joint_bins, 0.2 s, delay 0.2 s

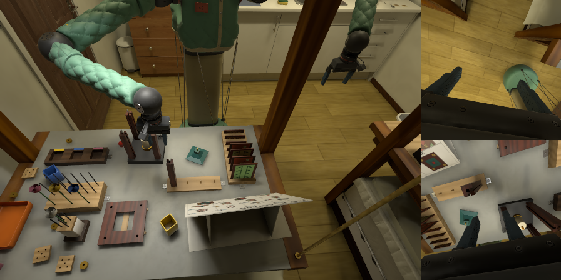R joints 73 52 -78 104 -101 91 55, 768 -274 264, -1 0 -100, -7 -100 0, 46. L joints 16 108 -39 126 92 -63 27, 479 599 283, 0 0 -100, 0 -100 0, 110. Torso joints 829. Base. Camera 1317 -161 937, -62 10 -78, 12 99 3

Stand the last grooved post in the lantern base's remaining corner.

126 122 127 119 125 125 126 106 128 128 128 128 128 128 128 255 128 128 128 128
